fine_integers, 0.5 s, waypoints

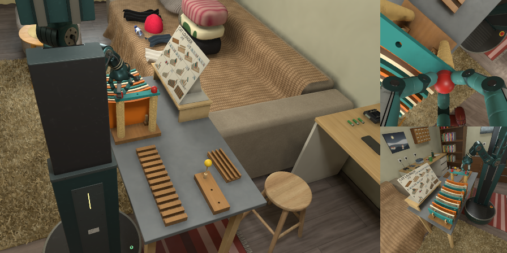R 269 -239 1065, 2 1 -100, -17 99 1, 24, tips 0 -19 151, 18 10 151, -19 11 151. Base. Camera -980 64 2014, 65 -37 -66, -40 -91 11
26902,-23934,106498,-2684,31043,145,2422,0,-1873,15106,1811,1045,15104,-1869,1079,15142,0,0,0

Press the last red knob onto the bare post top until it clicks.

26828,-23906,106772,-2679,31029,131,3050,0,-2227,15051,2149,1225,15064,-2068,1236,15121,-11,0,3
